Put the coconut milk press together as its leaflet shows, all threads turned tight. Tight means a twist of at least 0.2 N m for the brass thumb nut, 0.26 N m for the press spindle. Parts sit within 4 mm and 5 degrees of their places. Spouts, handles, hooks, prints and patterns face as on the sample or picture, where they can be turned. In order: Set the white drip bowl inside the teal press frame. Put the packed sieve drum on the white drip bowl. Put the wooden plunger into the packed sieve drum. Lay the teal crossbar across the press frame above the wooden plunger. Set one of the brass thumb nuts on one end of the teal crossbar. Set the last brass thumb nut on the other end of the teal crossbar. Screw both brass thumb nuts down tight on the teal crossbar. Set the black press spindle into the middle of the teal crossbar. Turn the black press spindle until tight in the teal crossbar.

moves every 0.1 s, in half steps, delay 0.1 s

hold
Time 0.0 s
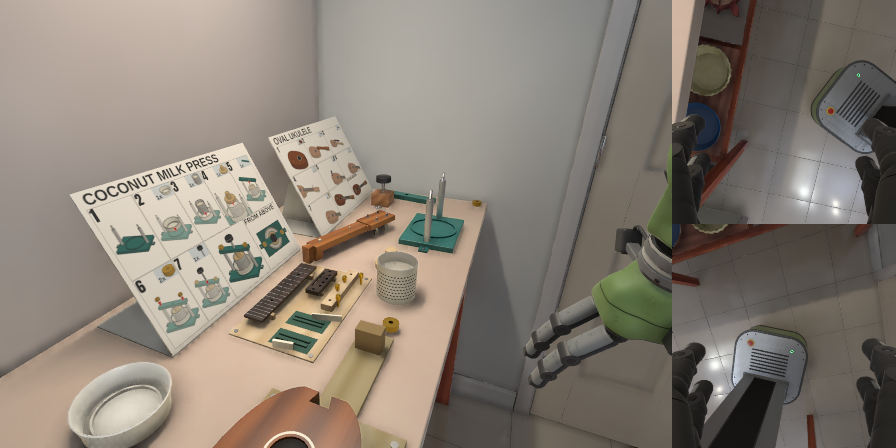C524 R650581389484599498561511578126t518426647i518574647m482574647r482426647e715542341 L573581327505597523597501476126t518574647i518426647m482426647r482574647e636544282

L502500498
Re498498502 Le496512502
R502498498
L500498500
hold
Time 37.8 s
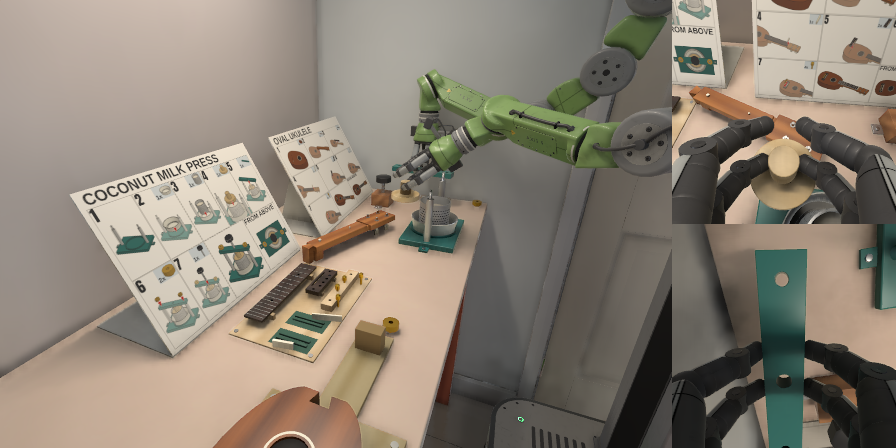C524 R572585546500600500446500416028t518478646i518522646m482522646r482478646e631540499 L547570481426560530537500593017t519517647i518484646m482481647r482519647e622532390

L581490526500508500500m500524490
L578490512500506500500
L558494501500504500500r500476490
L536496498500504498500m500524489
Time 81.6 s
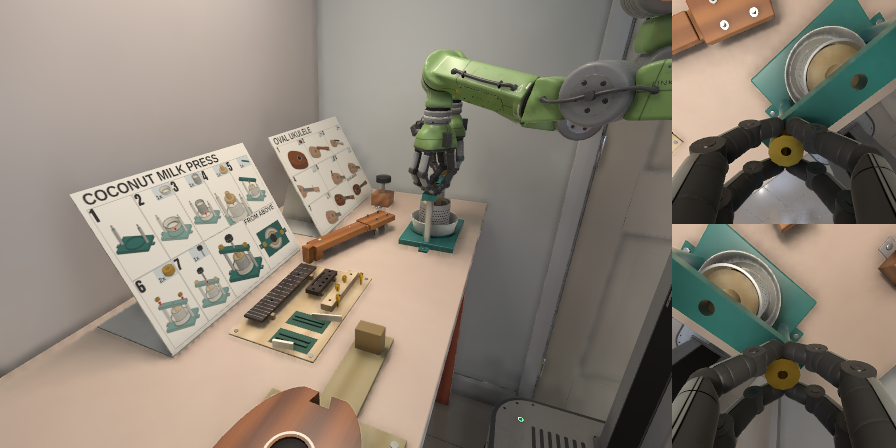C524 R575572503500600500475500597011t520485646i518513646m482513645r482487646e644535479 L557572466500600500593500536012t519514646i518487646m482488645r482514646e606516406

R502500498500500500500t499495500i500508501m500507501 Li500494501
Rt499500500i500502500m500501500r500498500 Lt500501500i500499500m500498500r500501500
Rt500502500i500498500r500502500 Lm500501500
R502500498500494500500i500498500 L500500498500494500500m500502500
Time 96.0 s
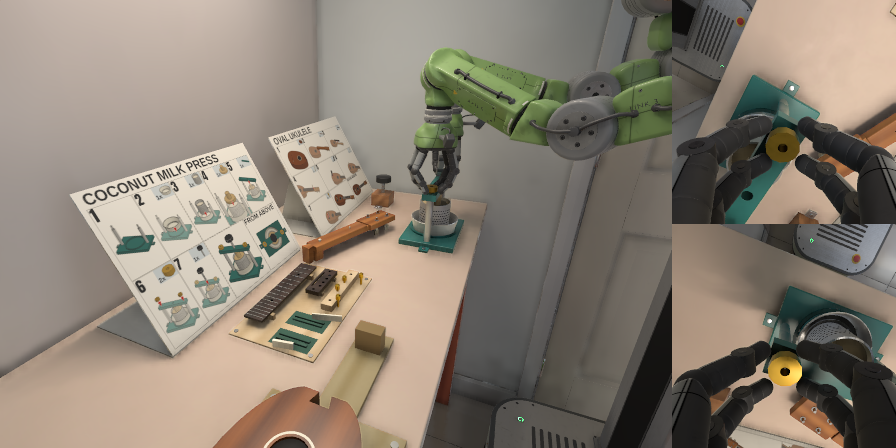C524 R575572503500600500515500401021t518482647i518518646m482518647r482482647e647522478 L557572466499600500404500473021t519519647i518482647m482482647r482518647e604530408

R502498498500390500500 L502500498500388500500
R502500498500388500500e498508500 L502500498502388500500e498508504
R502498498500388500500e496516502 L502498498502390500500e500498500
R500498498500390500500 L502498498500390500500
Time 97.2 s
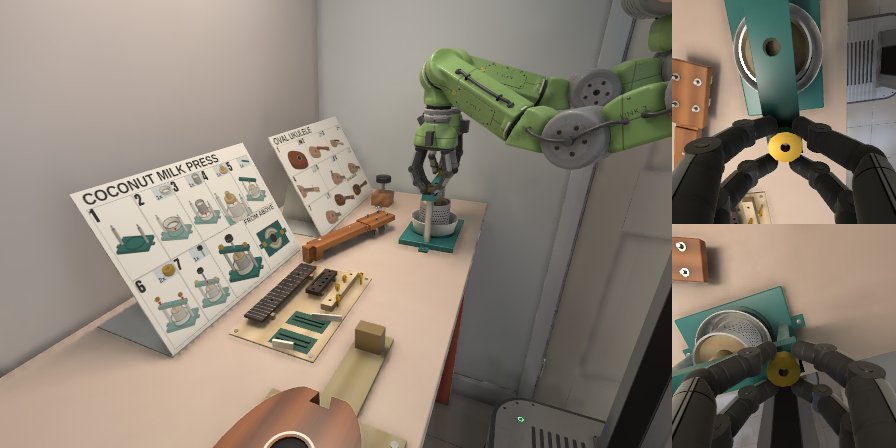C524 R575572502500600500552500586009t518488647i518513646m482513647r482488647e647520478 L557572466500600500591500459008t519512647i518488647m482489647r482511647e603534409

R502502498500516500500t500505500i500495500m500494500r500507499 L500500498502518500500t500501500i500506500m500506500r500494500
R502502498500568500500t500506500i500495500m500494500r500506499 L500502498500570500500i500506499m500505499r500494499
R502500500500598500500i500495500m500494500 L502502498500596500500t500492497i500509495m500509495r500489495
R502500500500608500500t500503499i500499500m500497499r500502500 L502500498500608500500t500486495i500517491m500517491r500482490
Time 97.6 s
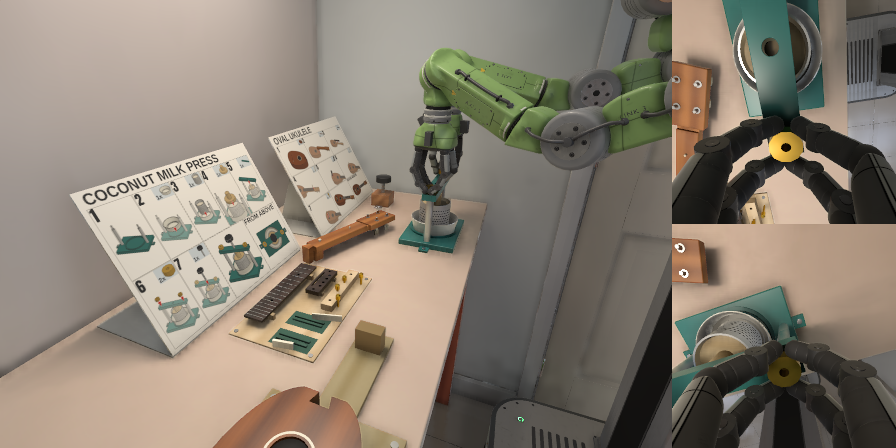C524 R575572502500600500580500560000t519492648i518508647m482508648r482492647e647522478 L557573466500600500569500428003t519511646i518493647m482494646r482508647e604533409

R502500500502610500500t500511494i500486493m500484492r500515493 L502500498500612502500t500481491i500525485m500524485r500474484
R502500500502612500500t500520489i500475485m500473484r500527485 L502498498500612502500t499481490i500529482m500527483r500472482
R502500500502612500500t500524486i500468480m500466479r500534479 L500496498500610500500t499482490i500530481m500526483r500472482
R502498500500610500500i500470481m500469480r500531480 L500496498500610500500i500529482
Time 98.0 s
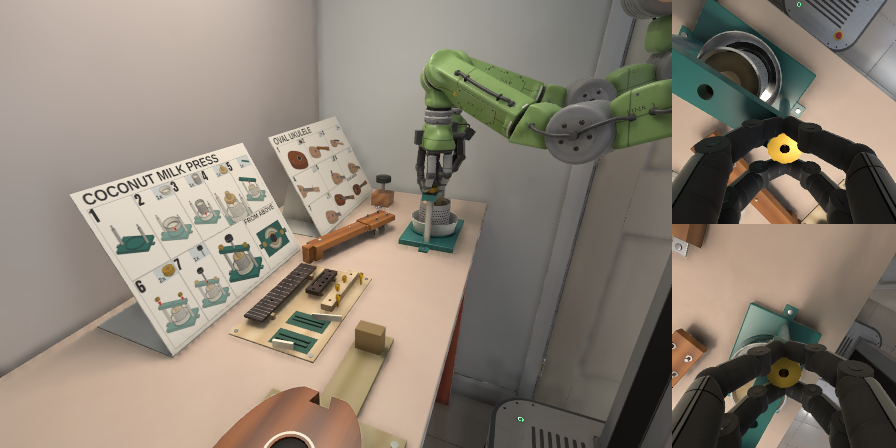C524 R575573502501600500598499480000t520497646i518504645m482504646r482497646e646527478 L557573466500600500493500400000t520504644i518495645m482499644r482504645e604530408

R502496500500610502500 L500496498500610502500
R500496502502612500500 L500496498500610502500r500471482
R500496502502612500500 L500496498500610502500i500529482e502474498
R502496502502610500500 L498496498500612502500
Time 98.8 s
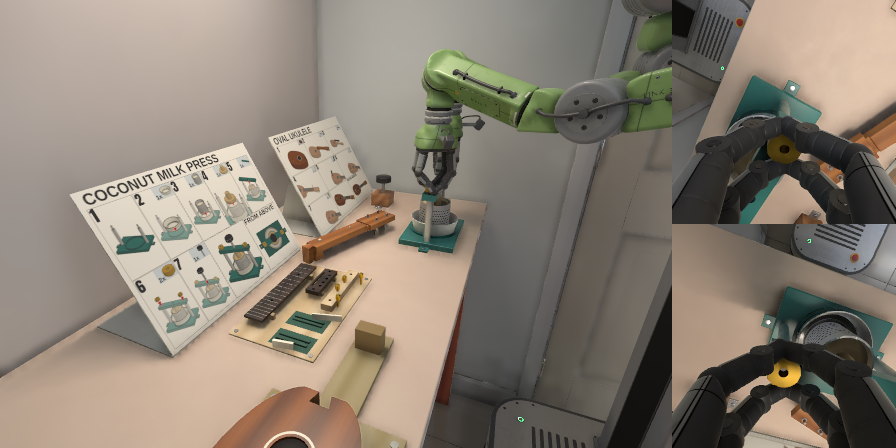C524 R575573502501600500471500404000t520497645i518504645m482503646r482498645e645533479 L558573466500600500401500517000t520502644i518495645m482498644r482504645e606521406

R502496500500610502500e500500500 L498496498500612500500e498492500
R502496500500612502500e500500502 L498496498500612502500
R502496500500612500500 L498496498500610502500
R502496500500610500500e498498500 L498496500500610502500
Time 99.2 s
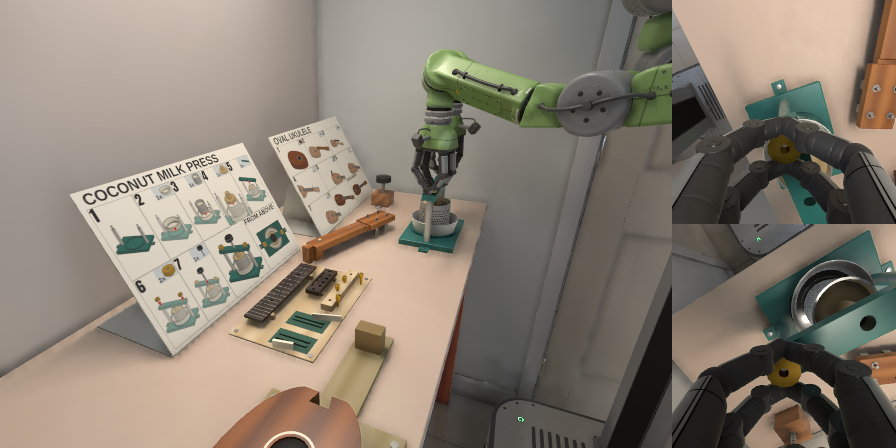C524 R575573502500600500410500457000t520497646i518504645m482504646r482499645e644533479 L558573466500600500447500585000t520502644i518495645m482499644r482504646e606519406

R502496500502610500500e500494500 L498496500500610502500
R502496498502612500500e500494500 L498494500500610502500e498500502
R502496500500612502500e498500500 L498494500500612500500
R502496500500612502500i500473483m500466479e500500500 L498496500500612500500t499487492i500531480r500467479e498502502
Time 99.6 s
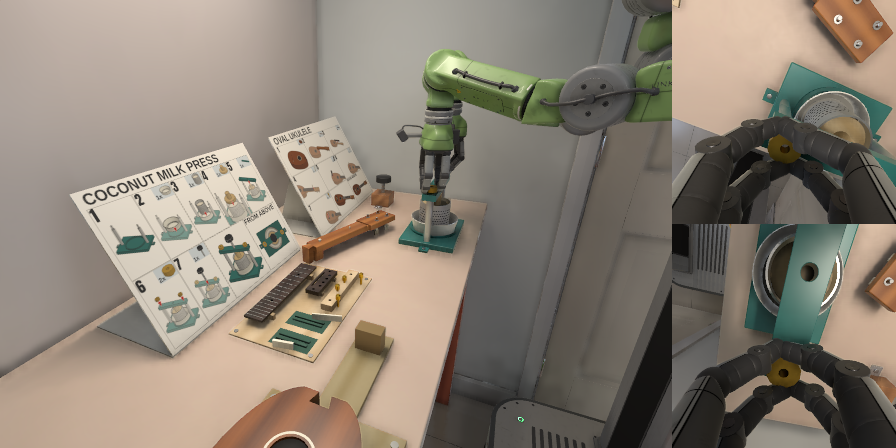C524 R575573502500600500407500538000t520494647i518502644m482509647r482502644e645533479 L558573466500600500526500596000t520499642i518492647m482501643r482508647e606517406

R502496500500614500500t498524486i500474483r500523483 L498496502502612502500
R502494500500606500500t498522488i500478486m500468481r500519487 L500496502502606502500t499492495i500530482m500519487r500469481
R502494500502594500500t499509493i500492494m500482490r500504495 L500496502500592500500t499505501i500516491m500504496r500483490
R502494498502568500500t499495499i500510501m500500498r500486502 L502496504500566500500t499518505i500499497m500486502r500501497
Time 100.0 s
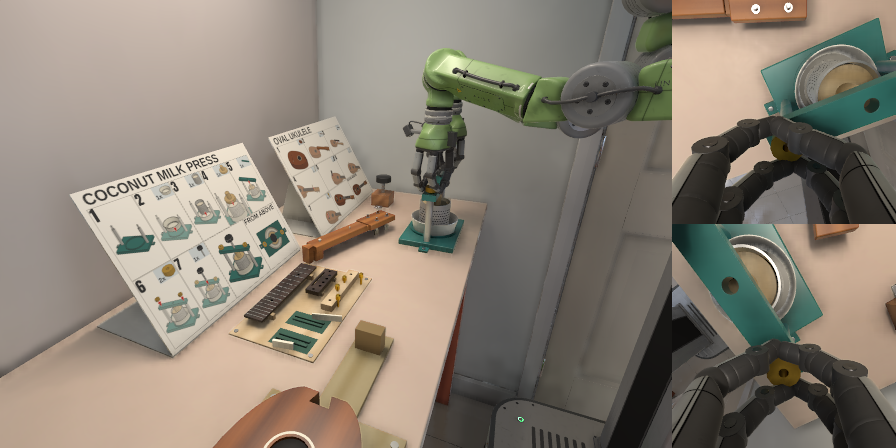C524 R575573502500600500457500590000t519492647i518501644m482510647r482503643e644535479 L557572465500600500585500552000t521496640i518489647m482503642r482510648e606515405

R502494500502536500500t499490499i500517502m500508499r500479503 L504496504500532500500t499522507i500493499m500479504r500508499
R502492498t499492500i500520503r500475505 Lt498524508m500474506
Rt499493501i500524504m500507501r500471506 Lt498519506m500473507
Rt500494502i500527505r500467507 Lt498506501m500472507
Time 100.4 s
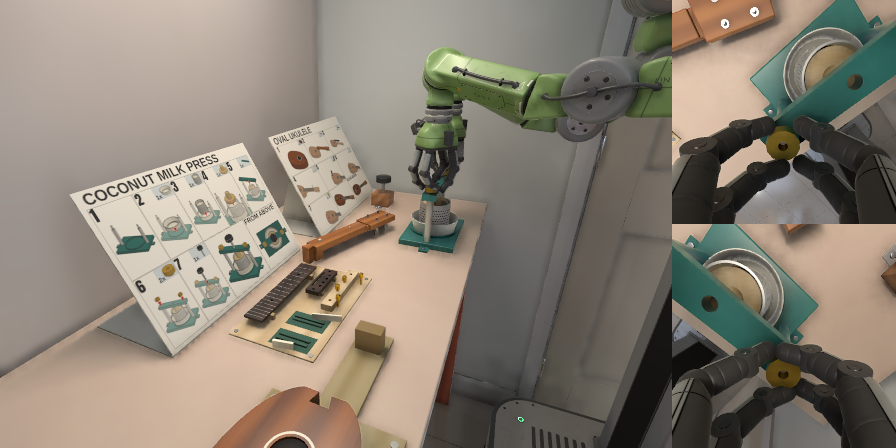C524 R575574502499600499468500595000t519486645i518502642m482517646r482503640e644536479 L558572466500600500592500540021t519520647i518483646m482497641r482517647e606515405

R502488500502510498500t500494502i500530505r500463507 Lt499499500m500470508
R502498498500500500500t500493502i500533506r500458508 L500500498500500500500m500468508
Rt500492503i500537506r500454508 Lt500497500m500466508
Ri500539506r500451508 Lm500479504
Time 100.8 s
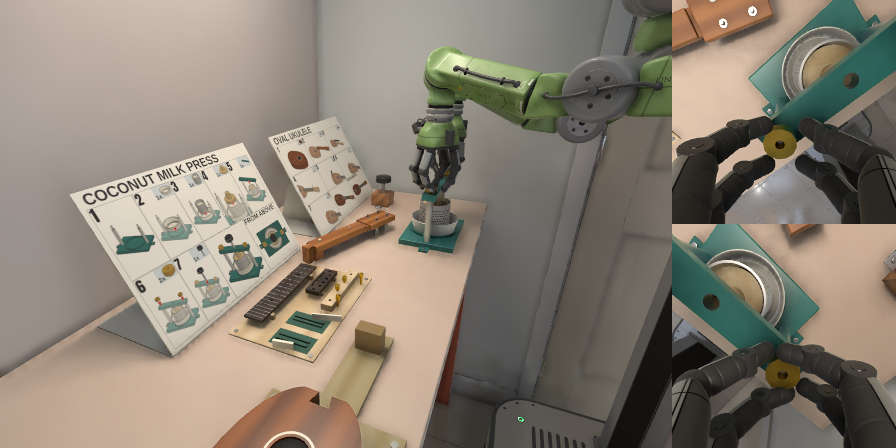C524 R575574502498600498465501594003t519484645i518503641m482518647r482500638e644537479 L558572466500600500592500539020t518519647i518483646m482470648r482518647e606514406

Rt500492503i500542506r500448509 Lm500507499
R502498496i500545506r500446509 L502498496m500516498
Rt499492503i500548506r500444509 Lm500515498
R502498498500500500500t499491504i500550506r500443509
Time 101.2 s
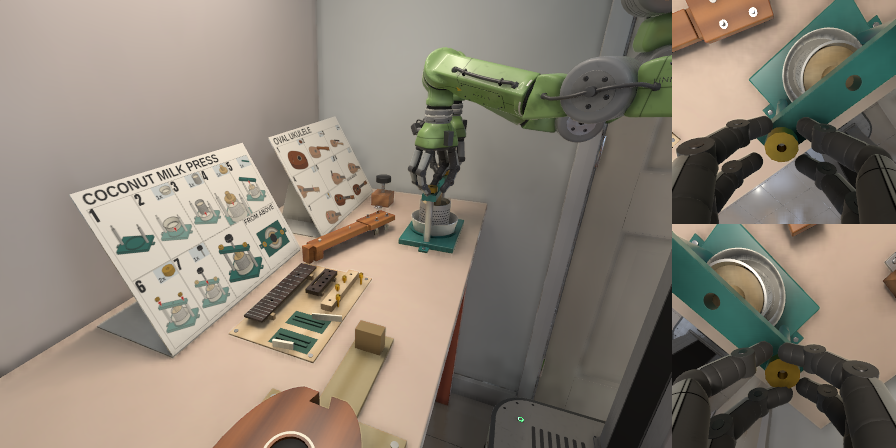C524 R575574503499600498465501594005t519484645i518504641m482518647r482499638e644536479 L558572466501600500592500539019t518518647i518482646m482478647r482518647e606515406

Ri500551506r500441509
Rt500498501i500492500r500500501
Ri500473499r500529499
Rt501500500i500472498r500532498
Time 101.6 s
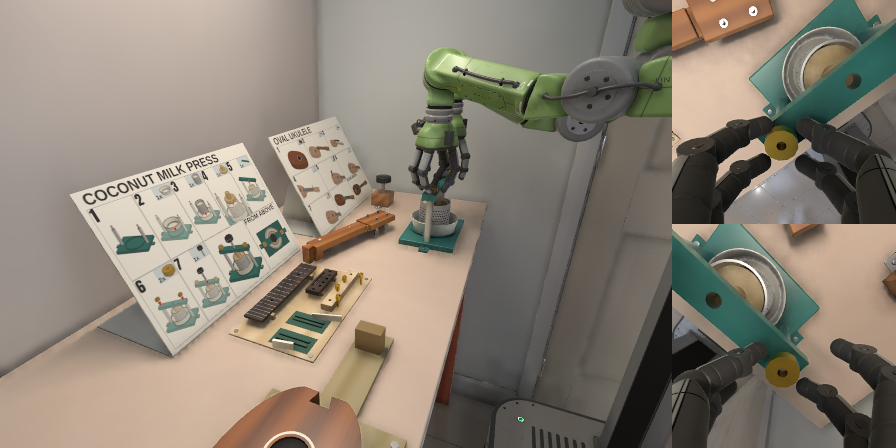C524 R575573503499600498465501594040t518478648i518534648m482518647r482461649e644536479 L558572466500600500592500540019t518518647i518482646m482481647r482518647e606515406

Rt501500500i500484498r500520497
R502502498502500500500t501496500i500497499m500505500r500505498 L502500500500498500500t500502500i500498500m500499500r500502500
R502498498506490496500t501490499i500506500m500510500r500495499 L500498500500476502500t500508500i500492500m500493500r500507500e500516502
R500494498504462496500t501489499r500493500 L496498498500448502500t500510500i500490500m500491500r500509500
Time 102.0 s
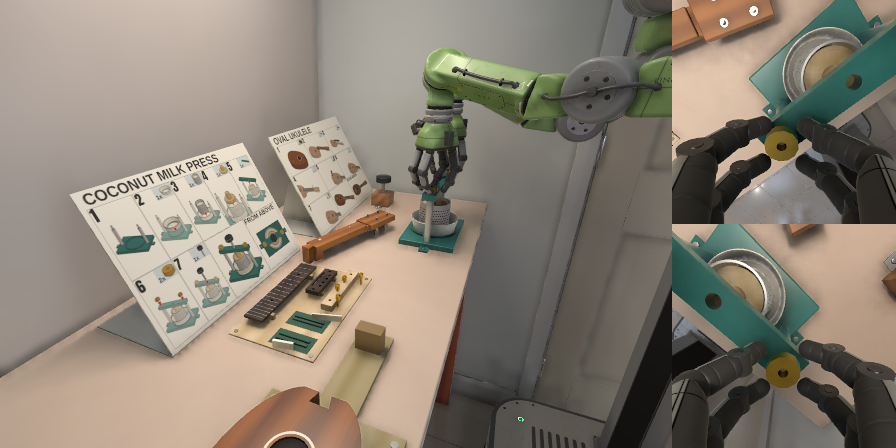C524 R575573503500600500463500593031t519475647i518522647m482522647r482477646e644536479 L558572466500600500589500546025t518521647i518480646m482480647r482520647e606516406

R500494498502426498500t500491499 L496498498502420502500
R502496498500400500500t499500500m500502500 L500498498502400500500
R504498498500392500500t499504500i500501500 L502498498500392500500
R502498498500392500500 L502498498500390500500
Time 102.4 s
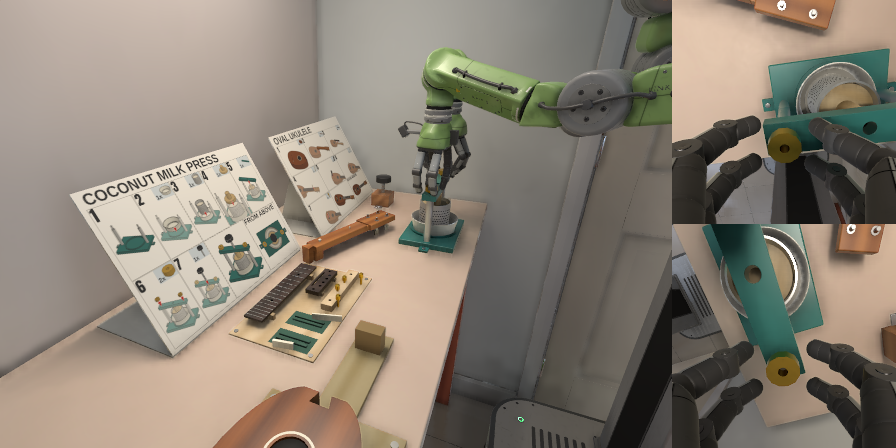C524 R575572502500600500413500549042t518470647i518527647m482528647r482473647e645532479 L557572466500600500538500592040t518528647i518472646m482472647r482527647e606520406

R502498500500390500500 L504500498500390500500
R500498502500390500500e504476500 L504500500500392500500
R498498502500392500500 L504498502500392500500
R498500500500392500500 L504498502500390500500
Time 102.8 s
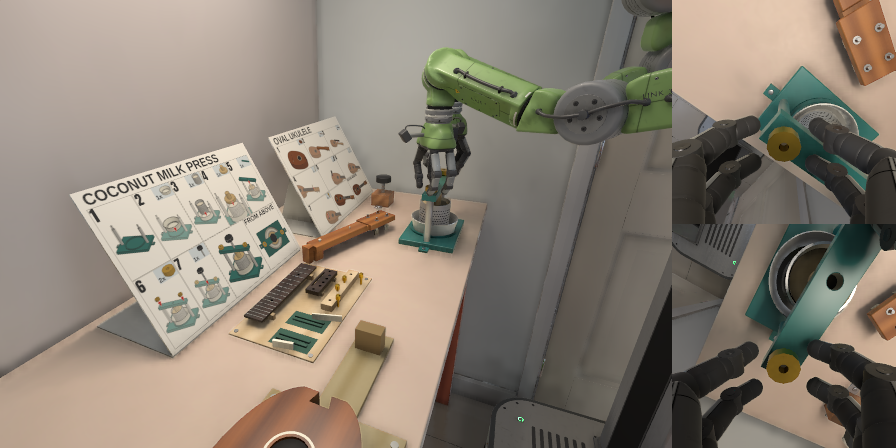C524 R574572503500600501405500470040t518472647i518527647m482528647r482472647e645528478 L558572466499600500459500591040t518528647i518472646m482472647r482527647e605524407

R498500500500390500500 L504500502500390500500
R498498498500390500500 L502498504500390500500
R496498498500392500500 L500500504502390500500
R494498496500392500500e496474500 L496498504502390500500
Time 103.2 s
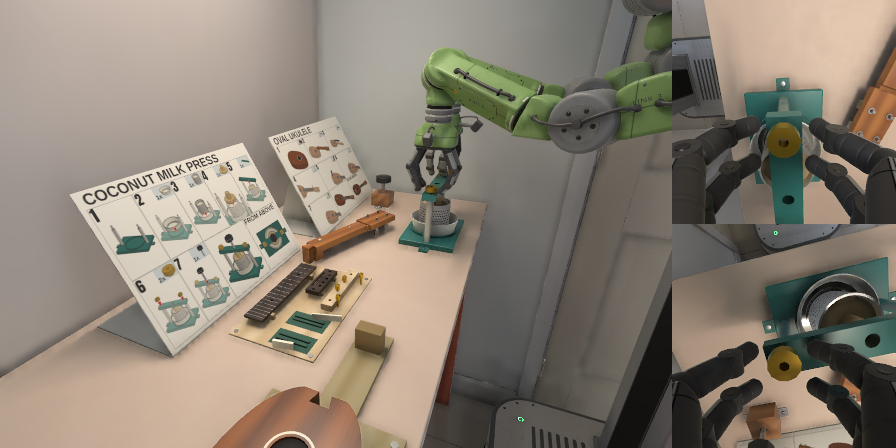C524 R573572503500600500458500409040t518472647i518527647m482528647r482472647e645524478 L558572467500600500405500530040t518528647i518472646m482472647r482528647e604528408

R496498492500390498500 L494498502500392500500
R498498490500390500500e498492498 L494498500500392500500e494508508
R500498490500392500500e500502498 L494500500500390500500e496502506
R503498488500392500500e500502498 L492500498500390500500e496500502
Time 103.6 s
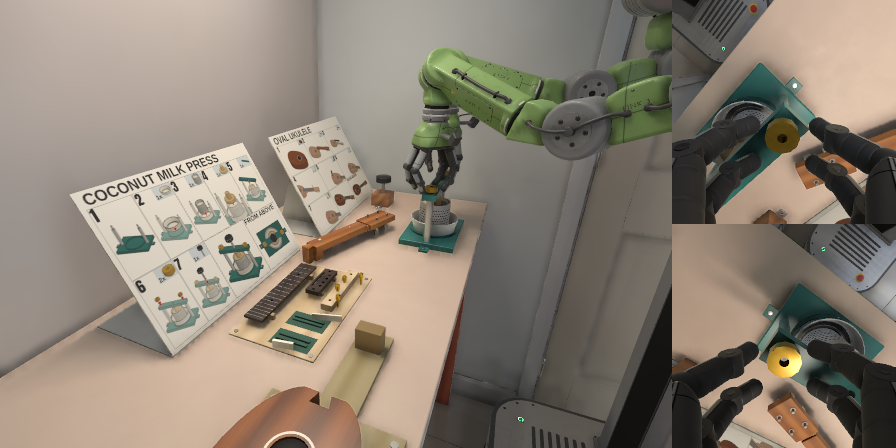C524 R573572502500600500538500407040t518472647i518527647m482528647r482472647e645522478 L556572468499600500413500451040t518528647i518472646m482472647r482528647e603530409

R505498488500390500500 L492498494500390500500
R507498488500390500500 L492498492502392500500
R511498488500390500500e506510496 L494498490502392500500e496508500
R512500491500392500500 L497498488500390500500
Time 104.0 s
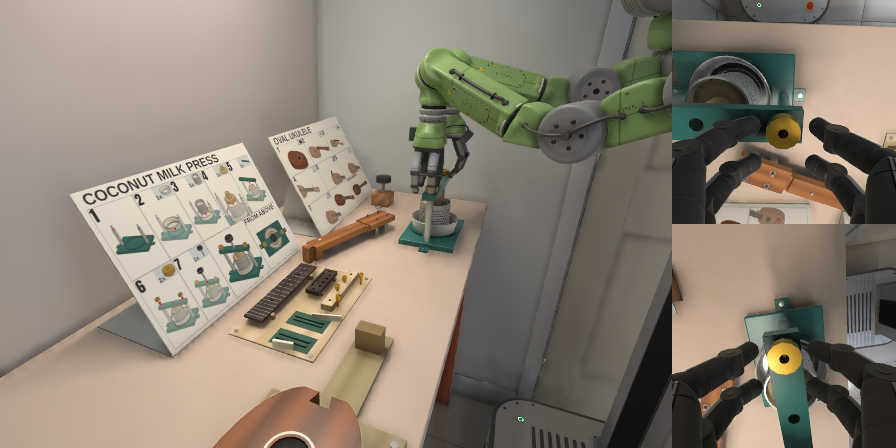C524 R574572499500600500594500465040t518472647i518527647m482528647r482472647e647521477 L554572467499600500477500403040t518528647i518472646m482472647r482528647e602531409

R514500495500392500500 L499498484500390500500
R516498497500390500500 L499498484500390500500e500508492
R518498499500390500500e508514498 L503500484500392500500e504498490
R516498501500392500500 L509500484502394500500e509498488
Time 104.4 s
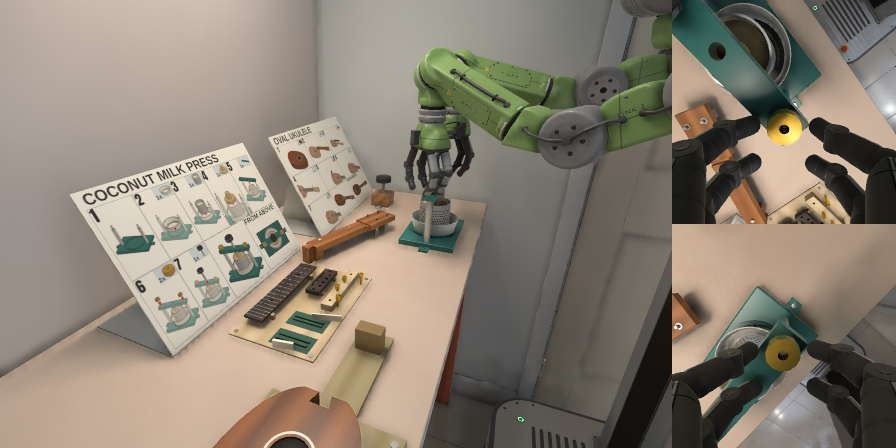C524 R577572499500600500589500545040t518472647i518527647m482528647r482472647e650521476 L554572464500600500556500417040t518528647i518472646m482472647r482528647e602533408

R514500505500408500500e504514500 L511500486500408500500e508502490
R510498506500428498500e500516502 L508496492500428500500e502496498
R506500504500458498500 L506502494500456500500
R500498500500484500500 L502498498
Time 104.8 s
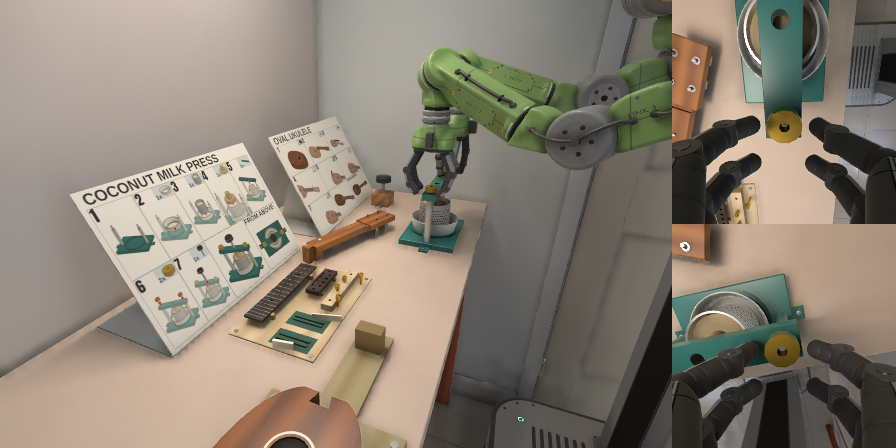C524 R579572500500600500553499585040t518472647i518527647m482528647r482472647e651524476 L556572462500600500591500458040t518528647i518472646m482472647r482528647e604533406

hold
hold
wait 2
R502498498500502500500 L502498498500502500500t500494500i500505500m500505500r500495500
R502498498500506500500 L502500498500506500500t500488500i500510500m500511500r500489500
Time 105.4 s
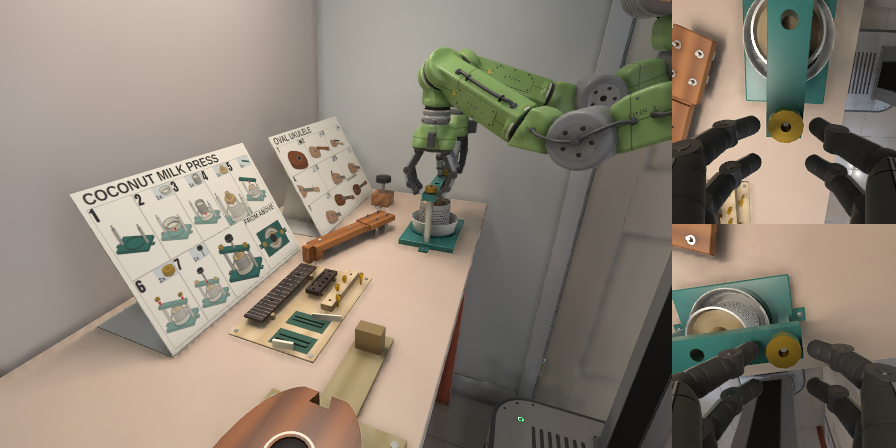C524 R579572500500600500552500585040t518472647i518527647m482528647r482472647e651524476 L556572462500600500591500459040t518528647i518472646m482472647r482527647e604533406

R500498498500512500500 L500500498500510500500t500487500i500512500m500512500r500488500
R500500496500514502500 L500500498500514500500t500494500i500511500m500507500r500493500
R500500496500514502500t500505500i500495500m500495500r500505500 L500498500500512500500t500500499i500499500m500506500r500494500
R500500496500514500500t500511500i500489500m500489500r500511500 L500500500500508500500t500487495i500515494m500514495r500487495
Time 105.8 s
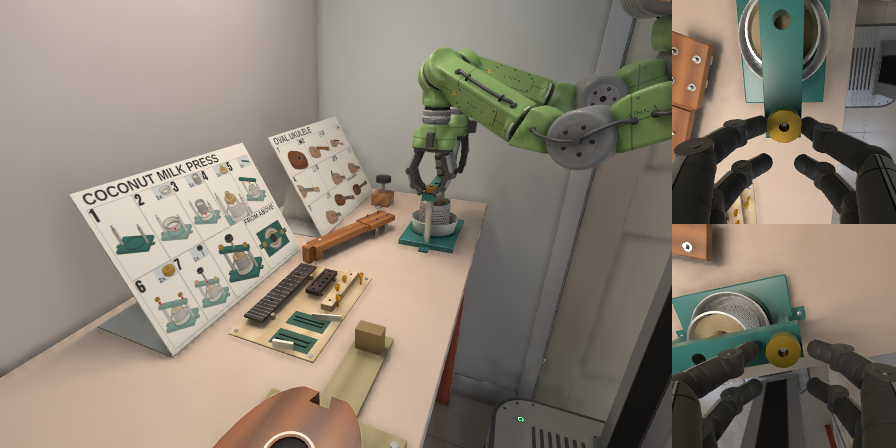C524 R578572500500600500559500580040t518472647i518527647m482528647r482473647e651524476 L556572462500600500588500452024t518520648i518480648m482484647r482516647e604533406

R500498496500512500500t500512500i500488500m500488500r500512500 L500500498500508500500t500475489i500531485m500528486r500472486
R502498498500508500500t500504499i500496499m500496499r500504499 L498498500500514500500t500467482i500542474m500536475r500464475
Rt500512495i500481492m500484493r500516493 L498498502500528500500t500469483i500541476m500527481r500473481
R502500498500502500500t500523489i500466482m500471484r500529484 L496498504500550500500t499470484i500539477m500525483r500475483
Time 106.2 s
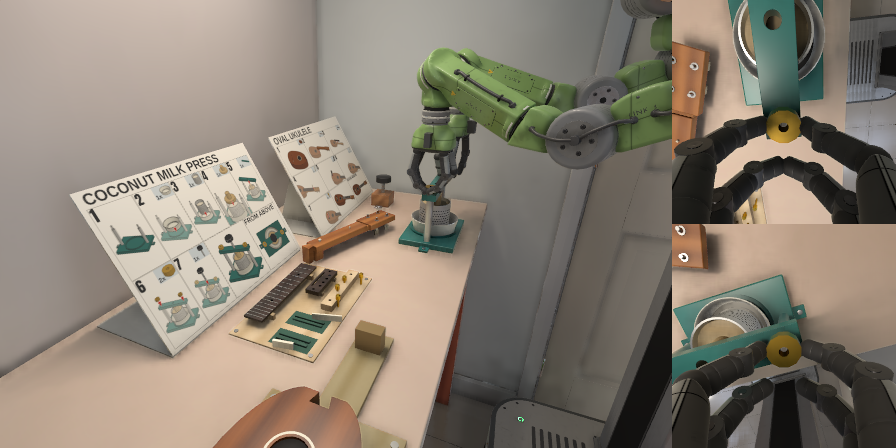C524 R578572499500600500565500576026t518479647i518521647m482517646r482483646e651525476 L555572462500600500583500444021t519518647i518481646m482495642r482505642e603532406

R500498498500504500500t500530483i500458474m500465478r500535478 L494498506500556500500t499471485i500539478m500524484r500476484
R502498498500506500500t500529484i500459475m500476484r500524484 L496498504500544500500m500525484r500475484
R502498496500506500500t500531484i500457474m500474484r500526484 L500496502502530500500
R502496496500508500500 L500498502502524500500t498470484i501540477m500525483
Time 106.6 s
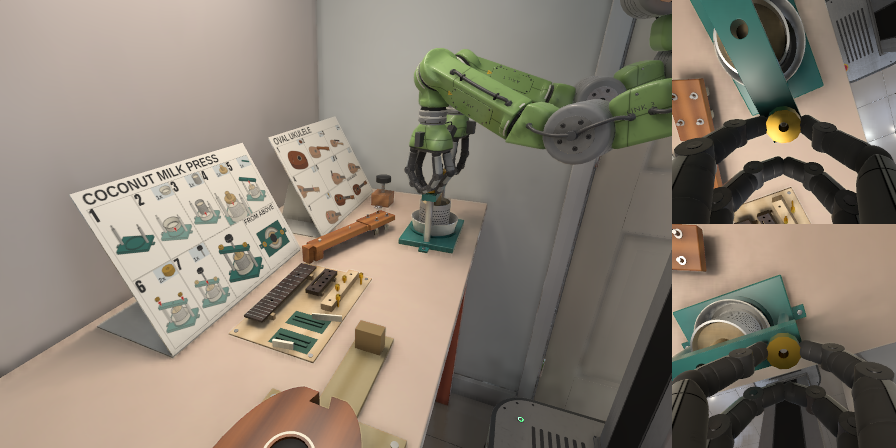C524 R578573499500600500568500574022t518481646i518519646m482505640r482495640e650525476 L554572463500600499560499420021t520518647i518480646m482495642r482505642e603530407

R504498498500498500500 L504498498500492500500
L504498496
hold
Li501540477
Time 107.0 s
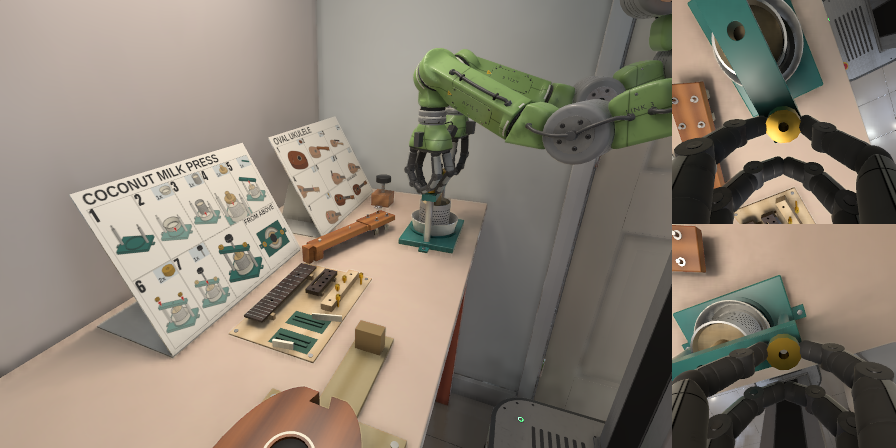C524 R578573500500600500567500574022t518481646i518519646m482505641r482495641e650525476 L554573463501600500561499421021t520518647i518481646m482495642r482505642e603531407

Li502540477
R502498498500506500500 Li502540477
R502498496500516500500 Li502540477
R500498494500530500500 Li502540477
R498498494500544500500 Li502540477
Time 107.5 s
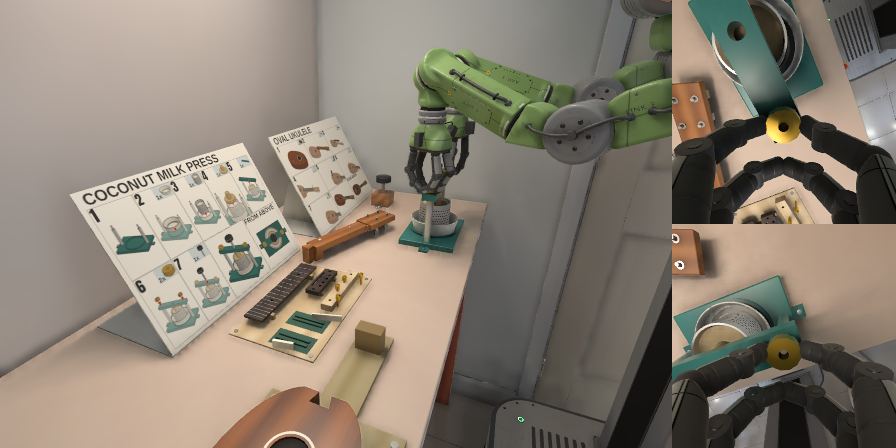C524 R578573499500600500573500568022t518481646i518519646m482505641r482495641e650525476 L554573463501600500561499421021t520518647i518481646m482495642r482505642e603531407

R498498494500544500500 Li502540477
R498498498500534502500 Lt498471485i502540477
R498498500500524502500 Li503540477
R500498498500520500500 Li503540477
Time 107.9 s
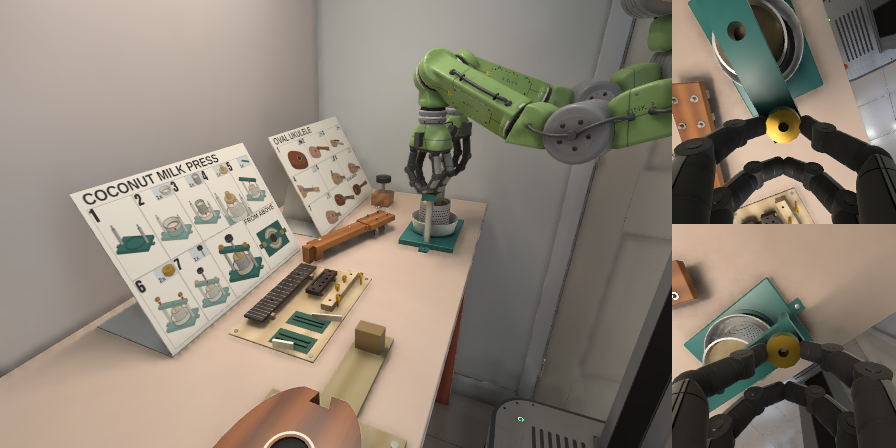C524 R577573498500600500589501546020t517482645i518518646m482505641r482495641e649527477 L554573463501600500561499421021t519518647i518481646m482495642r482505642e603531407

R500498498500520500500 Li503540477
R500498498500520500500 Li503540477m500525484
R500498498500522500500 Li503540477
R500498498500522500500 Li503540477
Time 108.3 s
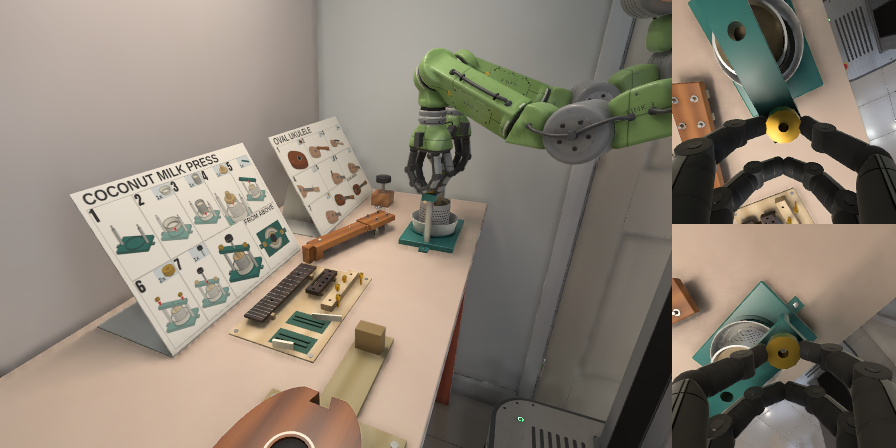C524 R576573498500600500594500533020t516482645i518518646m482505641r482495641e648528477 L554573463501600500562499421021t519518647i518481646m482495642r482505642e603531407

R502498500500494500500 L502498498500500500500i503540477
Rt503530484i499458475 Li503540477
Ri499458475 Li503540477
Ri498458475 Li504540477
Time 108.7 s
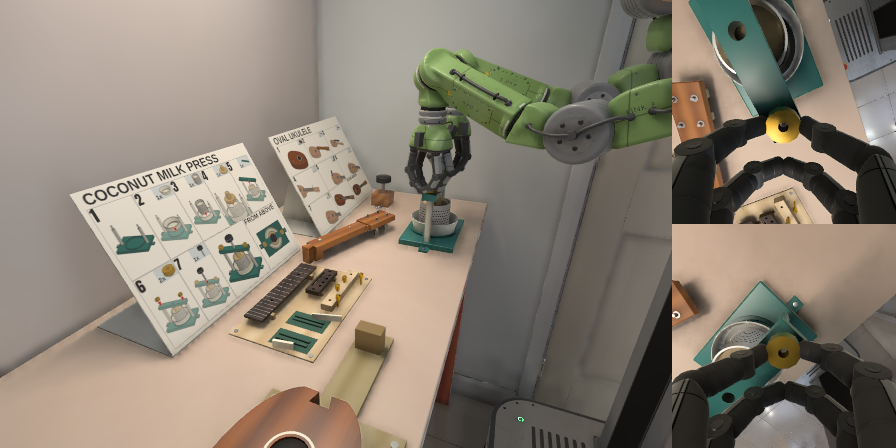C524 R576573498500600499594500534020t517482645i518518646m482505641r482495641e648527477 L554572463501600500562499422021t519517647i518480646m482495642r482505642e603531407

R502498500i498458475 Li504540477
R502498500500506500500i498458475 L502498500500506500500i504540477
R500498498500518500500i498458475 L500498502500518500500i504540477
R498498498500530500500i498458475 L500498502500530500500i504540477
R496498498500534502500i498458475 L500498502500534500500i504540477
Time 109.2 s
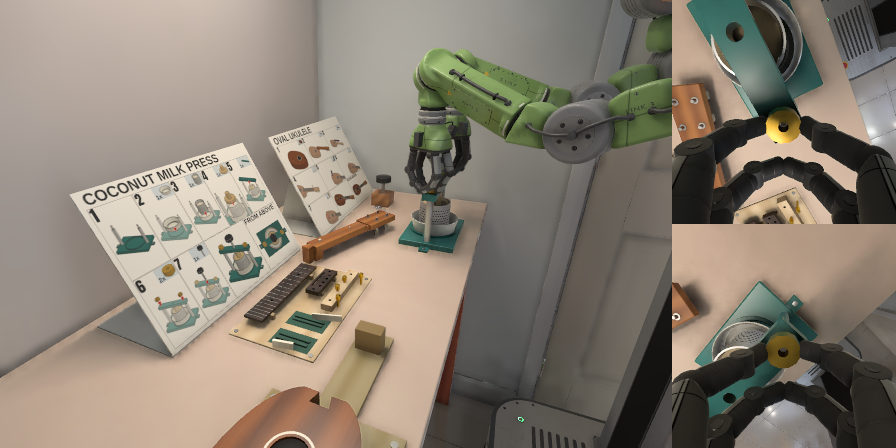C524 R576572498500600499596500527021t517482645i518518646m482505641r482495641e648528477 L554572463501600499556499417021t520518647i518480646m482495642r482505642e602530408

R498500498500534502500i498458474 L500500504500534500500i504540477
R498498498500534500500i498457474 L500498504500534500500i504540477
R498498498500530500500i498458474 L500498502502530500500i504540476m500525483
R498500498500518500500i497457474 Lt497470484i505541476r500474483
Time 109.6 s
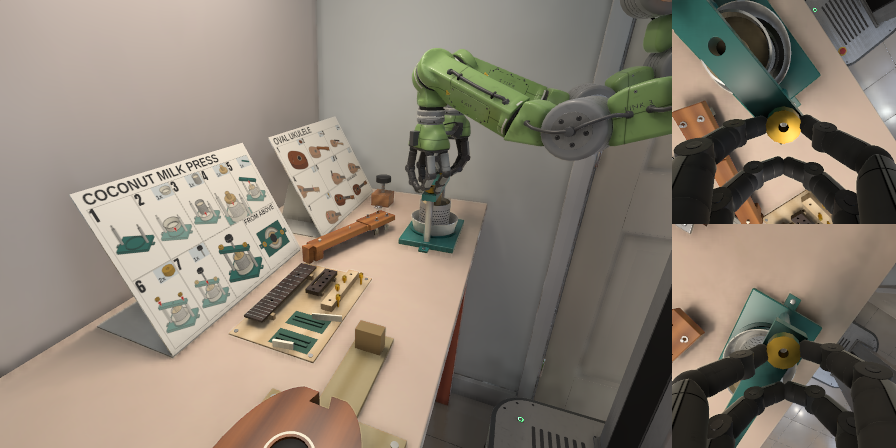C524 R575572498500600499600500505022t516481646i518519646m482505641r482495641e647529477 L554573464501600499536499407021t520518647i518480646m482495642r482505642e602529408

Ri497457474 L496498496500506502500i505540476
Ri497458474 Lt498472485i505541476r500475483
Ri497459474 L494498498i505541476
R500500500500500500500i497458474 L500500500500500500500i505541476m500526483r500474483
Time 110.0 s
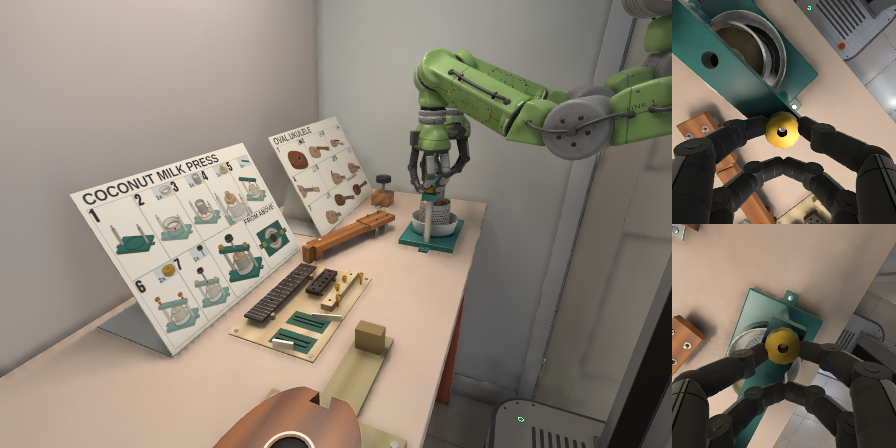C524 R575572497500600499600500500020t517482646i518518646m482505641r482495641e647529477 L554573465501600500531500405020t519517646i518481646m482495642r482505642e602529408

Ri497458474 Lt499471485i505541476
Ri497459475 Li505541476
Rt501529485i497458474 Li505540476
R502500500i497458474 L502500500i505540476
Ri497458474 Li505541476
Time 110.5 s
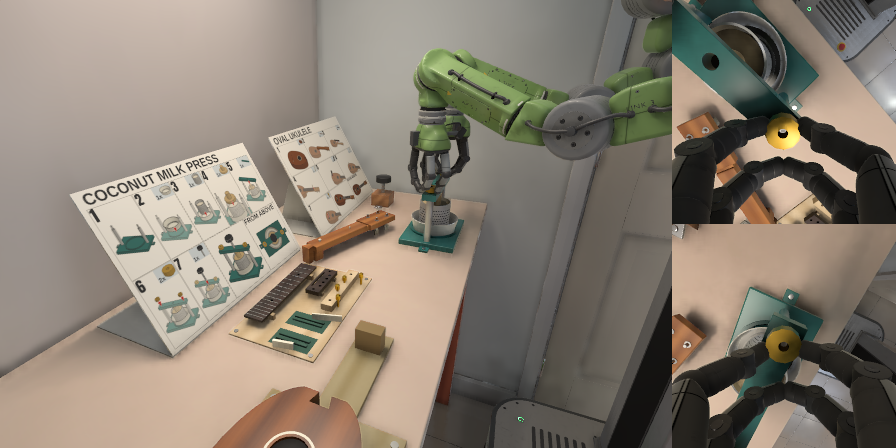C524 R575573497500600499600500500019t518483645i518518646m482505641r482495641e647529477 L555573465501600500531500405019t519517646i518481646m482495642r482505642e602529408

Rr500525483 Li500540476m500525483r500475483
Rm500475483
R502500500m500476483r500524483 Lm500524483r500476483
Rm500477483r500523483 Lm500523483r500477483
hold
Rm500478484r500522484 Lm500522483r500478483
Rt501526487i500462478m500481486r500519486 Lt499474487i500537480m500519486r500481486
Rt500512496i500481493m500494495r500506495 Lt500488495i500518493m500506495r500494495
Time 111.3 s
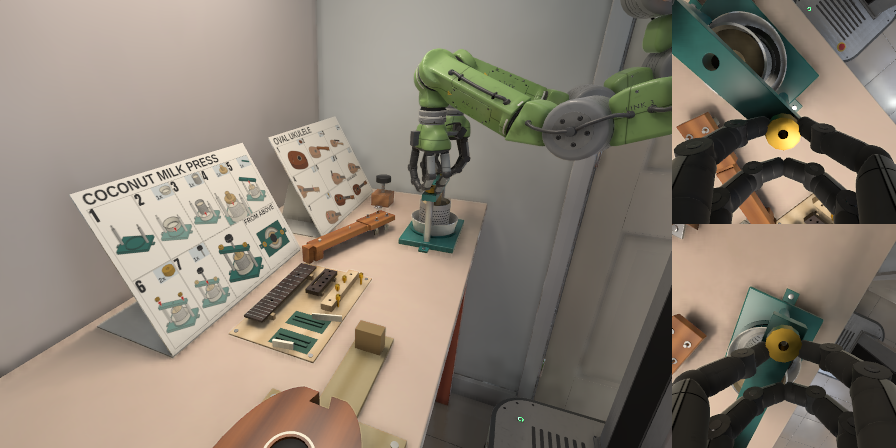C524 R575573496500600499600500500019t518483645i518518646m482505639r482495639e647529477 L555573465501600500531500405019t519517646i518481646m482495640r482505640e602529408

Rt500499500i500500501m500506501r500494501 Lt500501500i500500501m500494501r500506501
Ri500501500m500507501r500493501 L502500500i500499500m500493502r500507502
Lt500501500
Rt500500499i500500499 Li500499500
Rt500498500i500502500m500502501r500498501 Lt500502499i500497499m500498500r500502500
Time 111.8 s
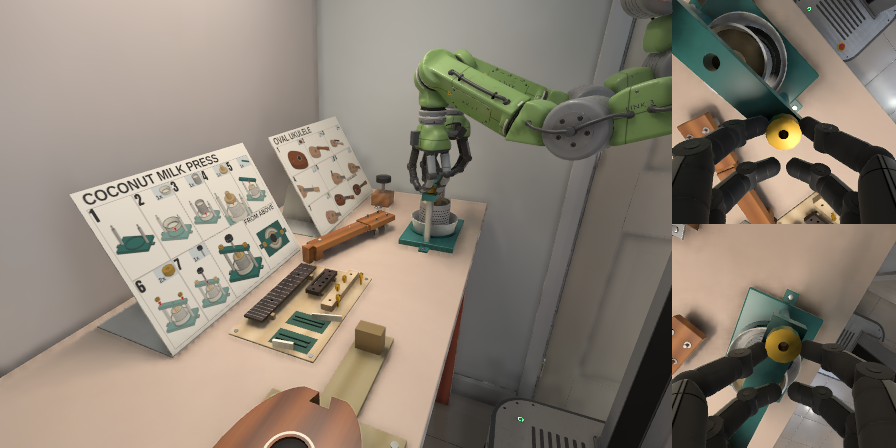C524 R575573497500600499600500500024t518480646i518520646m482512640r482489640e647529477 L555573465501600500531500405024t519520647i518479646m482489642r482511641e603529408

Rt500497500i500503500 Lm500499500r500501500
Rt500497500 Lt500502500i500498500
R502492502t500495500i500504500m500509503r500491503 L498492498t500505501i500495501m500490503r500510503
R502484506502502500500t500497501m500511504r500488504 L492484494i500496501m500488504r500512504
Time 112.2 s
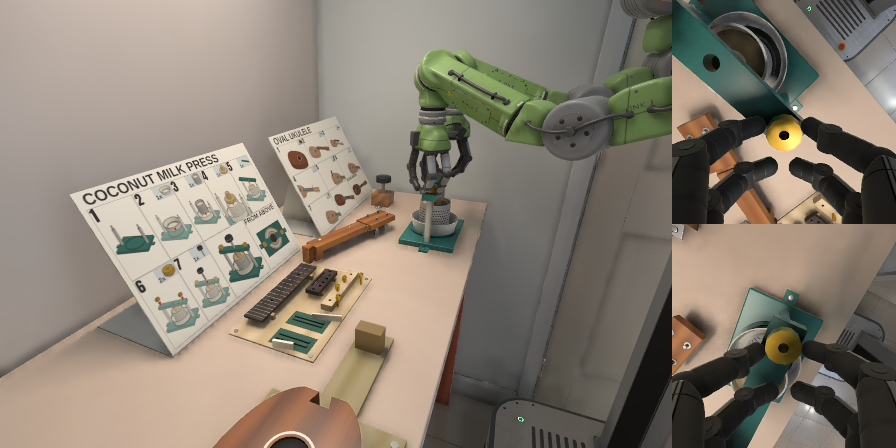C524 R575572497500600499600500500031t518476645i518524646m482515642r482486642e647529477 L554572465501600500531500405031t519523646i518476646m482485642r482514642e602529408

R502472506m500511504r500489504 L492470492500500502500i500498501m500489504r500511504
R500458506m500507503r500493503 L496456494m500493502r500507502
R493454512t501499500i500501500 L490444490
R483460523500498500500t501498500i500502500m500503501r500497501 L479438479
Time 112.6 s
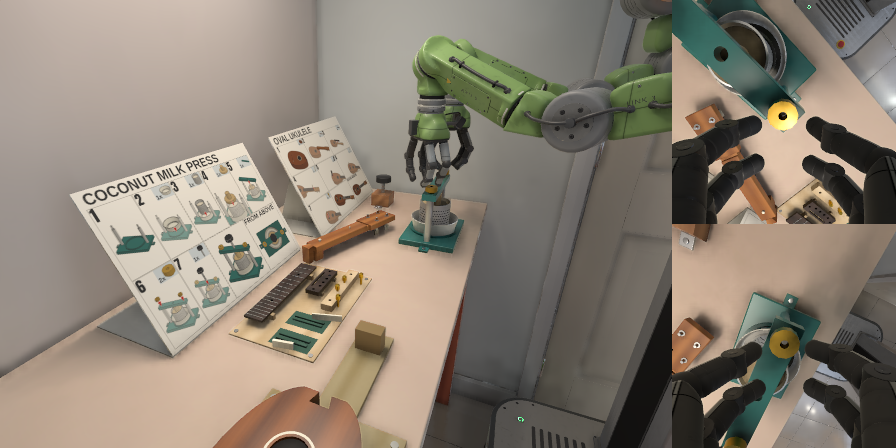C524 R574565499500600500600500500035t518474646i518526646m482526646r482474646e645525478 L552564463500600500531500405036t519526647i518474647m482474646r482526646e601524408

R470478537t500493500i500507500m500508500r500492500 L462442466
R460500550500496500500t500491500i500509500m500509500r500491500 L448450454
R455516560 L438456447
R451522562502496500500 L435460443
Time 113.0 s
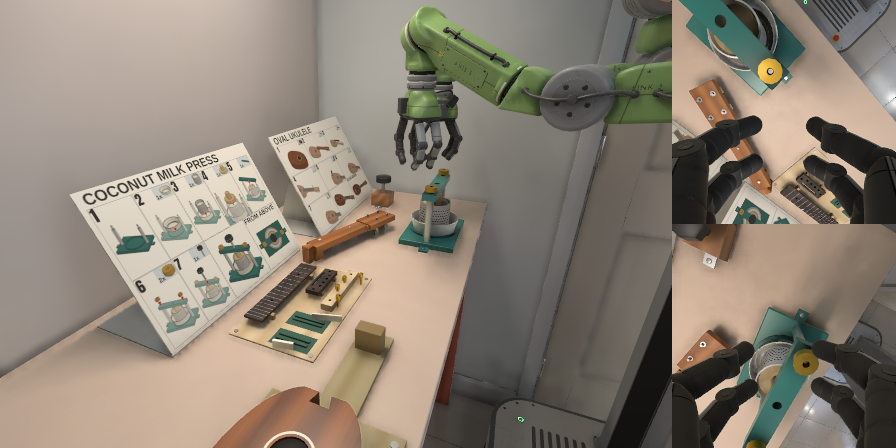C524 R566564510500600499600500502052t519466646i518534646m482534646r482466646e635522483 L542552454500600500531500405036t519526647i518474647m482474646r482526646e596515407

R451524562502496502500 L440466447
R453524564502496502500 L450470454
R455524564502496502500 L464476464
R453524564502496502500e473500521 L477484477e488466493
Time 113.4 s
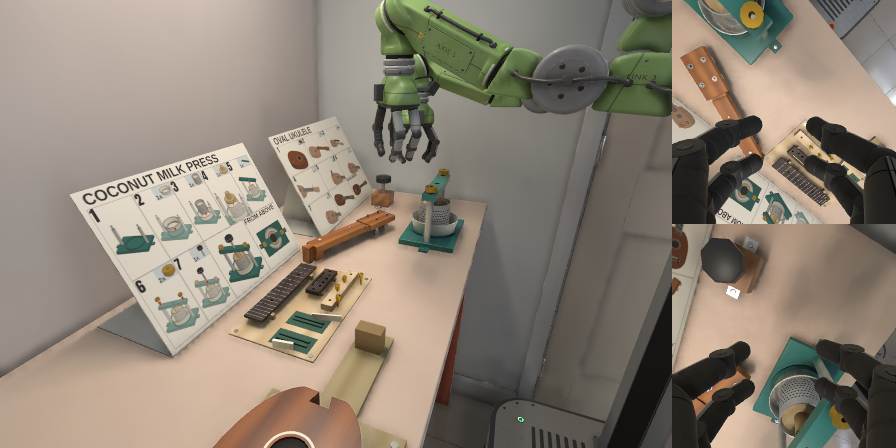C524 R555569524501600499600499505054t519465646i518535646m482535646r482465646e623521492 L530546445500600500531500405036t519526647i518474647m482474646r482526646e591509404

R453526566502496502500e448484542 L491490488
R451526566502496502500
R455522558502496502500 L502500498
R462518550
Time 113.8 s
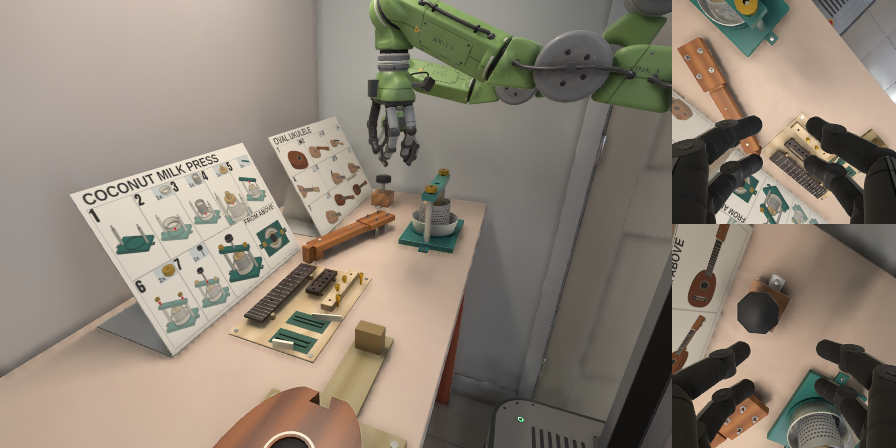C524 R544575538501600500600499508054t519465646i518535646m482535646r482465646e612516501 L528545443500600500531500405036t519526647i518474647m482474646r482526646e590506404

R472514537502498504500
R483508523
R494504510
hold
